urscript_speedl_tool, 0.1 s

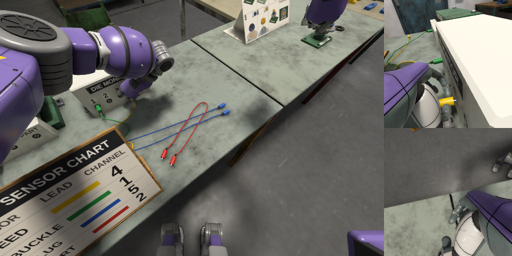R 316 167 448, 31 51 80, 12 82 -57, 16, tips 17 25 106, 17 68 108, 6 43 74, -10 40 66. L -241 449 429, -28 90 33, 76 0 65, 2, tips 15 -35 106, 24 -58 109, 6 -46 62, -10 -44 55. Base. Head 0 59. Camera 488, 0 86 51, 100 0 0

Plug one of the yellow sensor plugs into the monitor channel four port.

speedl(in_tool([0.000, 0.000, 0.000, 0.00, 0.00, 0.00]), a=5) # right
rq_move(213) # right
set_thumb([0.000, 0.000, 0.000]) # right
set_index([0.000, 0.000, 0.000]) # right
set_middle([0.000, 0.000, 0.000]) # right
set_ring([0.000, 0.000, 0.000]) # right
speedl(in_tool([0.019, 0.010, 0.016, 0.00, 0.00, 0.00]), a=5) # left
rq_move(255) # left
set_thumb([0.007, -0.011, -0.011]) # left
set_index([0.007, 0.010, -0.017]) # left
set_middle([0.000, 0.000, 0.000]) # left
set_ring([0.000, 0.000, 0.000]) # left
set_base([0.000, 0.000, 0.00])
set_head([0.00, 0.00])
